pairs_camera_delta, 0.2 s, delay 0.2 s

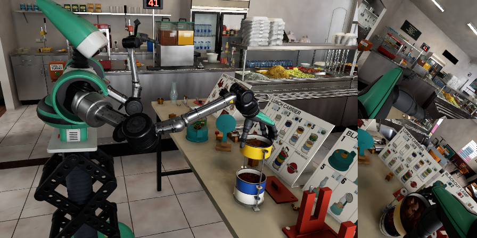R 270 79 956, -1 93 36, 85 -18 50, 96, tips 15 -13 122, 21 109 123, 4 107 125, -12 104 122, -28 101 104. L -156 -455 1530, 75 -5 66, 60 48 -64, 96, tips 15 12 123, 21 -106 124, 4 -106 125, -13 -107 122, -28 -104 102. Base. Camera 646, 2 -94 -35

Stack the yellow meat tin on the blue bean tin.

R: position x=+1 y=+4 z=+3 grip=-4 thumb thumb_x=-3 thumb_y=+8 thumb_z=+1 index index_x=-1 index_y=-11 index_z=+4 middle middle_x=+1 middle_y=-7 middle_z=+1 ring ring_x=+1 ring_y=-5 ring_z=+1 | L: position x=+0 y=+0 z=+0 | base forward=+0 left=+0 turn_left=+0.0
